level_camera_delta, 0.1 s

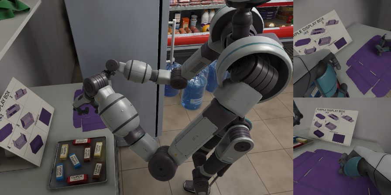R -334 931 1075, 0 89 -45, -97 -11 -21, 0, tips 51 99 103, 30 71 155, 8 43 95. L -296 798 819, 17 98 12, 98 -17 -8, 32, tips 24 -22 137, 24 -94 138, 8 -54 93. Base. Camera 948, 0 65 76, 100 1 0

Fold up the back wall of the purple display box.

R501507500501500499500t497500500i499502500m500500500 L489527543502499499500t500500501i500501500m500500499 B500500500
